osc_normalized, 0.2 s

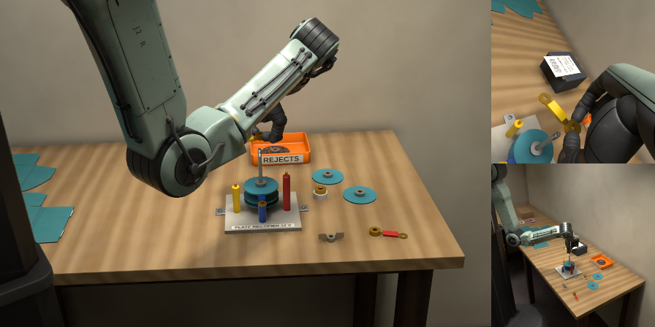R 446 218 1022, 1 5 -100, -9 99 5, 6, tips 22 38 128, 24 72 130, 8 54 75, -13 52 67. Base. Camera -135 -673 1528, 46 76 -47, 84 -54 -5

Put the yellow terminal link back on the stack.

[-0.027, -0.011, -0.059, 0.002, -0.003, 0.004, 1.00, 0.000, 0.000, 0.000, 0.000, 0.000, 0.000, 0.000, 0.000, 0.000, 0.000, 0.000, 0.000, 0.000, 0.000, 0.000]
